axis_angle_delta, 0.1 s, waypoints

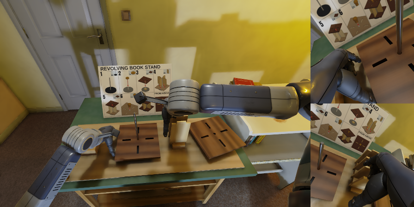R 472 -71 215, 2 9 -100, 99 -16 0, 65, tips 15 -7 124, 15 101 125, 6 44 74, -10 40 66, -21 39 59. L 508 156 45, 1 -22 -98, -100 -1 -1, 64, tips 14 7 124, 15 -101 125, 7 -44 74, -10 -40 66, -21 -39 60. Base. Camera 118 -6 605, 76 -5 -64, -7 -100 0

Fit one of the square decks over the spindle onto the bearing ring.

right position: 0.1 0.0 0.0; rotation: -0.39 0.05 -0.92 0.8; gripper: 6.4; thumb: 0.0 0.1 0.0; index: 0.0 -0.1 0.0; middle: 0.0 0.0 0.0; ring: 0.0 0.0 0.0; little: 0.0 0.0 0.0
left position: 0.0 1.1 1.1; rotation: 0.24 0.23 -0.94 0.8; gripper: 6.7; thumb: 0.1 0.3 -0.1; index: 0.0 -0.3 -0.1; middle: 0.0 0.0 0.1; ring: 0.0 0.0 -0.1; little: 0.0 0.0 -0.1
base: 0.0 0.0 0.0
